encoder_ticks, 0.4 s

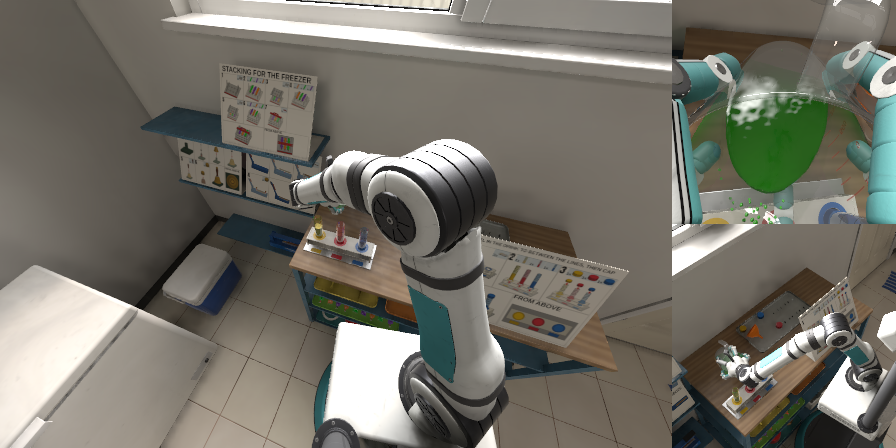R joints -44 26 108 -74 51 -111, 611 273 246, 74 -33 -59, -66 -57 -50, 107, tips 0 -59 146, 55 -19 146, 36 48 147, -39 52 147, -58 -19 146. Torso joints 740. Base. Camera 17 202 818, 60 10 -79, 16 -99 0
1546,2339,3278,1211,2630,786,107,0,-59,146,55,-19,146,36,48,147,-39,52,147,-58,-19,146,740,0,0,2048

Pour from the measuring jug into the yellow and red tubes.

1563,2297,3369,1133,2625,857,93,0,-25,138,6,-5,128,9,6,130,-11,9,133,-9,-2,129,740,0,0,2048
